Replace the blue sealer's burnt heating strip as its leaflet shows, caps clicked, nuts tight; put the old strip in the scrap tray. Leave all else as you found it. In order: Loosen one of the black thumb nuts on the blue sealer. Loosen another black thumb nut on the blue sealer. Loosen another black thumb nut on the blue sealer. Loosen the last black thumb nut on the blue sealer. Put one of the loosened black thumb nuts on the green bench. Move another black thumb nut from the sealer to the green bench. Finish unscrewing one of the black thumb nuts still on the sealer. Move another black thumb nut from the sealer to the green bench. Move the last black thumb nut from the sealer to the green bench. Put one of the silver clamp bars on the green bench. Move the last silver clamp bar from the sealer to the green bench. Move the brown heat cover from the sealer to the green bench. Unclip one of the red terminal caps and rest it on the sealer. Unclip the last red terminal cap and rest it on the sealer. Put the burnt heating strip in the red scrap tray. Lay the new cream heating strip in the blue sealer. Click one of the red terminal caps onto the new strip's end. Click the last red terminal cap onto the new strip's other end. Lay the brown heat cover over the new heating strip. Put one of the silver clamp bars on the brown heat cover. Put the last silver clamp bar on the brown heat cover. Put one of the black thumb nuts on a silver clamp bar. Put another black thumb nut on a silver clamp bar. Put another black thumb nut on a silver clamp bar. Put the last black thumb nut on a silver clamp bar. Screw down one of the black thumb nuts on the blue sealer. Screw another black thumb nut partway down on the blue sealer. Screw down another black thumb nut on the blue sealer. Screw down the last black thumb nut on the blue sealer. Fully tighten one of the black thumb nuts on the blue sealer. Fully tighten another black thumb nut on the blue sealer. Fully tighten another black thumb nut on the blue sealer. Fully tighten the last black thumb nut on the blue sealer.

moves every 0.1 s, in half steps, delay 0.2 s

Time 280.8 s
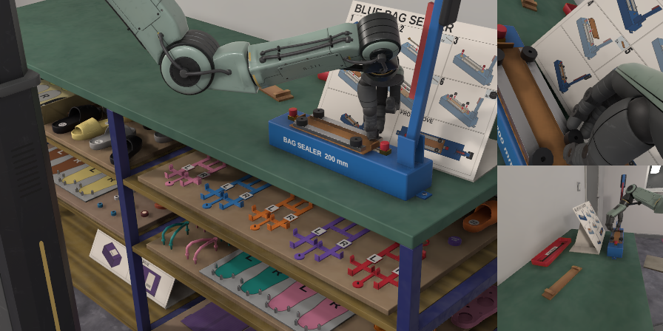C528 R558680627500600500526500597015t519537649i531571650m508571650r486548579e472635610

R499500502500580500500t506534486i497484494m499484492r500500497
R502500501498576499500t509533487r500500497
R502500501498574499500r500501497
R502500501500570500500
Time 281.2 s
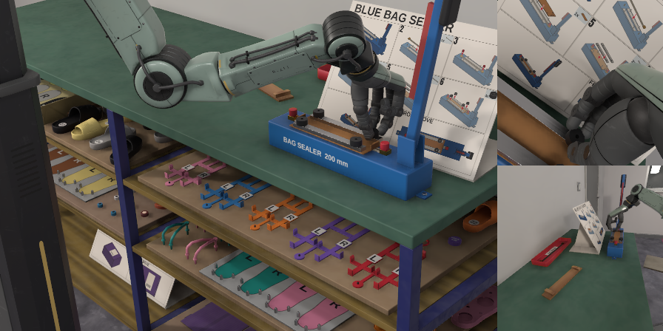C528 R558680627499600500573500568012t515539648i532570649m507571650r486549574e459643613

R502500501498568499500t511533486r500501497
R502500501498566499500
R502500501500566500500t514533487m500483492r500501497
R503500500500566500500
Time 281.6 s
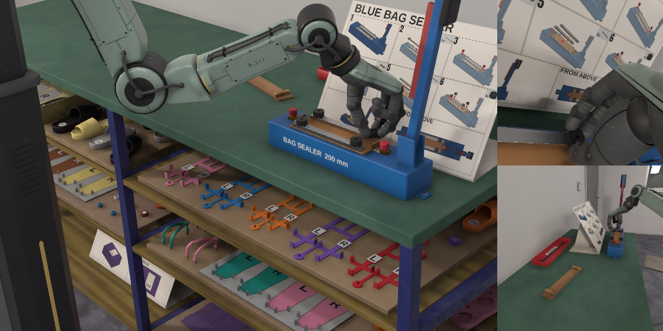C528 R558680627499600500598500521011t512540647i532568649m507571649r486550570e448647618

R503500500498566499500t517533487r500502498
R500500500498552499500
Rt519533486i495486494m498482491
hold
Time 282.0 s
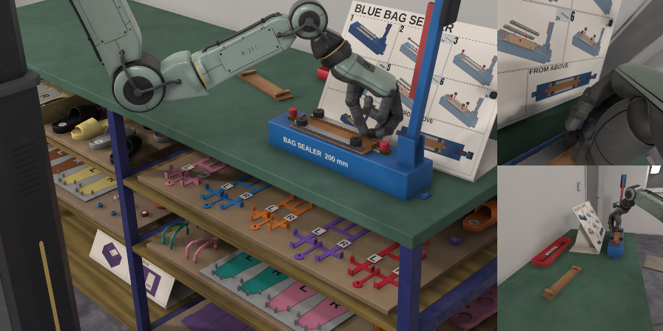C528 R558680627501600500596500474011t511540647i533568649m509572650r486551568e445648622

hold
Rt519534486
Rt506518495i498493498m500490496
R501500496t496500500i501500500m500499500
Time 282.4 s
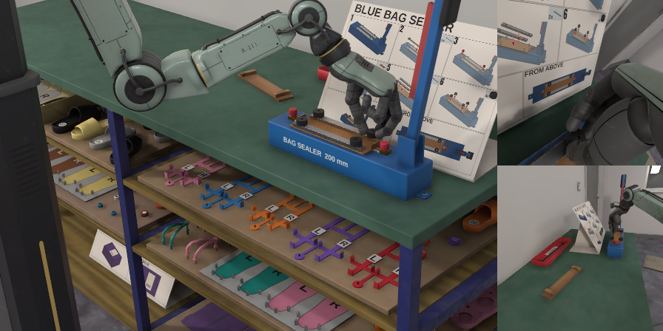C528 R558680628501600500595499469012t517539648i531568649m507573650r486552567e446648623

R501498496m501500500
Rt497500499i500501500
Rt498501499i499501500m500501500
Rt499500499i499502500
Rt500497499i500505499m499505499r500500501
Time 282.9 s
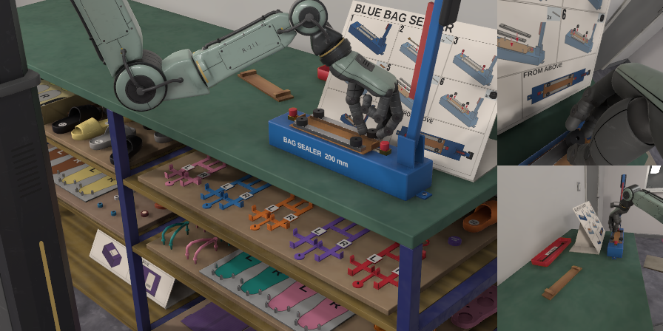C528 R558680627501600500595499469016t514536649i532569649m507574651r486552567e446648623

Rt503495500i499509500m500506499r500498505
R500500500500486500500t505495501i499510500m501505500r500499506
R500500500500460500500t505498501i499505501r500499506
R500500500500442500500r500499506
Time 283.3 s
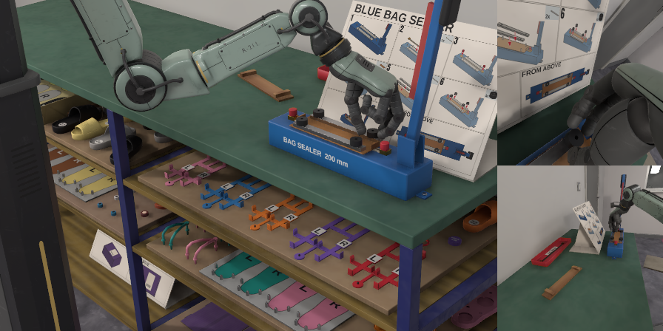C528 R558680627501600500595499468021t513535647i532573649m507577650r486552568e446648623

R500500500500436500500r500499505
R500500500502434501500t501501500r500498505
R500500500502434501500
R501500498500434500500
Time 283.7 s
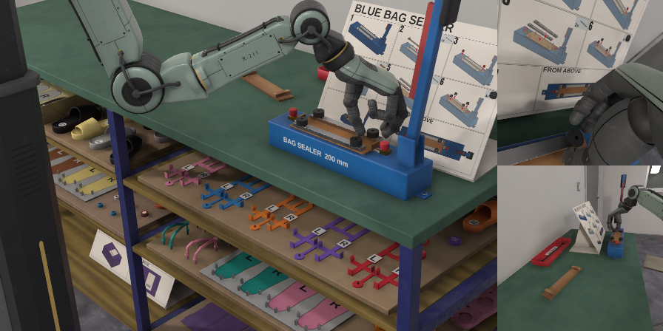C528 R558680627500600500600500500030t519531648i531580650m508580650r486550576e446648620

R500500500500432500500
R500498500502430501500
R501500498502426501500
R501500498502422501500
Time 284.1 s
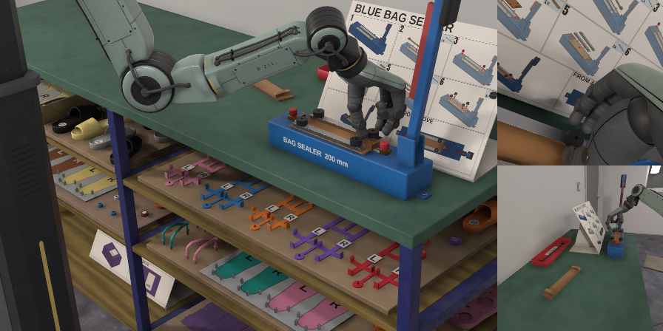C528 R558680627500600500587500550029t519532648i531580650m508580650r486548580e453645616

R500500500502420501500
R500498500500434500500t500502500i500497500m500496499
R500500500500468500500t500504500i500495500m500494499
R499502502500492503500m500495500
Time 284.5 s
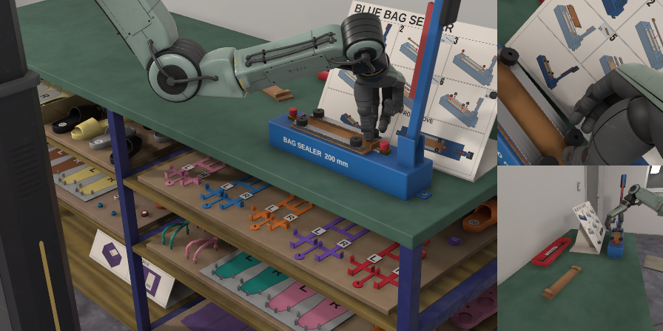C528 R558680627500600500538500593029t519532648i531580650m508580650r486548580e468638611

Rt500504500i500495500m500496500
Rt500499500i501500500m500496500
Ri500500499m500495500
Ri500500499m500496500
